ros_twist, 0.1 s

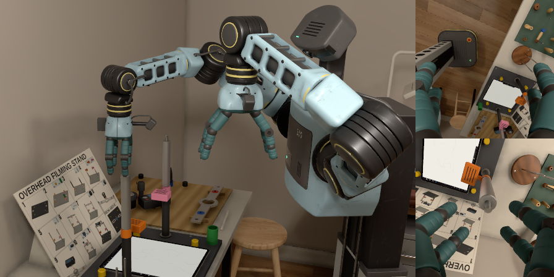R 558 -68 368, 1 0 -100, 7 100 0, 61, tips 18 -41 131, 19 37 131, -19 28 131, -19 -29 130. L 312 237 512, 0 0 -100, 100 0 0, 112, tips 19 66 131, 19 -66 131, -19 -66 131, -19 66 131. Base. Camera 484 1159 820, -12 -95 -29, -99 11 4

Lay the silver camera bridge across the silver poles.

right_twist: {linear: {x: -0.076, y: -0.097, z: 0.052}, angular: {x: 0.01, y: -0.13, z: 0.71}}
right_gripper: {position: 0.076}
right_thumb: {thumb_x: 0.000, thumb_y: 0.000, thumb_z: 0.000}
right_index: {index_x: 0.000, index_y: -0.011, index_z: 0.005}
right_middle: {middle_x: 0.000, middle_y: 0.000, middle_z: 0.000}
right_ring: {ring_x: 0.000, ring_y: -0.010, ring_z: 0.001}
left_twist: {linear: {x: 0.000, y: 0.000, z: 0.000}, angular: {x: 0.00, y: 0.00, z: 0.00}}
left_gripper: {position: 0.112}
left_thumb: {thumb_x: 0.000, thumb_y: 0.000, thumb_z: 0.000}
left_index: {index_x: 0.000, index_y: 0.000, index_z: 0.000}
left_middle: {middle_x: 0.000, middle_y: 0.000, middle_z: 0.000}
left_ring: {ring_x: 0.000, ring_y: 0.000, ring_z: 0.000}
cmd_vel: {linear: {x: 0.000, y: 0.000}, angular: {z: 0.00}}
